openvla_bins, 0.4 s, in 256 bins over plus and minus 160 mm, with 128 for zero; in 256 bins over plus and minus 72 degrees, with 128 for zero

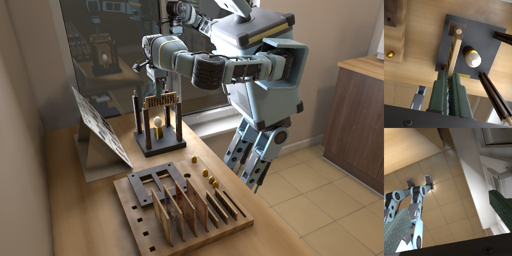R -87 -446 1628, 1 87 49, -31 -46 83, 110. L -143 -139 1219, 1 87 49, -42 -44 79, 5. Base. Camera 757, -1 -87 -49

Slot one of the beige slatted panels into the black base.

128 128 128 128 128 128 255 128 155 143 128 128 128 1 128 128 128
